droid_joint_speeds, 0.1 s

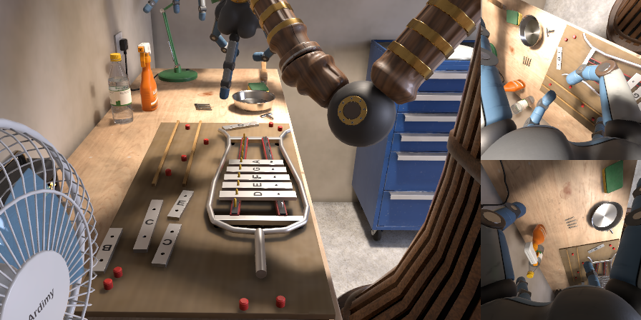R joints 64 81 -81 78 79 -96 -110, 729 -570 310, 0 0 -100, -54 84 0, 172, tips 0 -96 179, 146 0 158, 0 96 179, -146 0 158. L joints 12 32 -49 114 53 -106 45, 535 -146 257, -7 -51 -86, -94 32 -12, 36, tips 0 28 163, 146 0 158, 0 -28 163, -146 0 157. Torso joints 525. Base. Camera 534 932 499, 1 -90 -44, -100 -1 0

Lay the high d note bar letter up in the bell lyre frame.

[0.00, 0.01, 0.01, 0.00, 0.01, -0.01, 0.00, 0.12, 0.000, 0.000, 0.000, 0.000, 0.000, 0.000, 0.000, 0.000, 0.000, 0.000, 0.000, 0.000, 0.26, 0.27, -0.42, -0.11, 0.02, -0.06, -0.17, 0.82, 0.000, 0.000, 0.000, 0.000, 0.000, 0.000, 0.000, 0.000, 0.000, 0.000, 0.000, 0.000, -0.011, 0.000, 0.000, 0.00]
